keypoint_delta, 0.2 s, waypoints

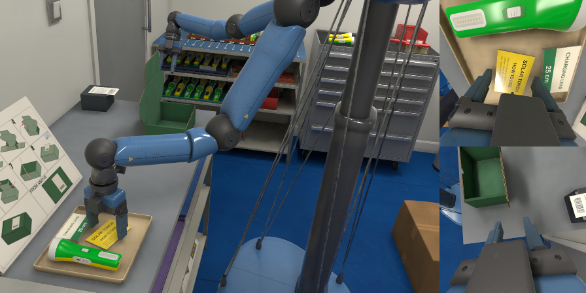R -192 556 1680, -12 82 -56, -99 -8 11, 44. L -245 714 827, 0 100 0, -90 0 43, 83. Base. Camera 744, 3 48 88, 100 -7 0

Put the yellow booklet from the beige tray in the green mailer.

R500500500 L500513500500500499501499500 B500500500
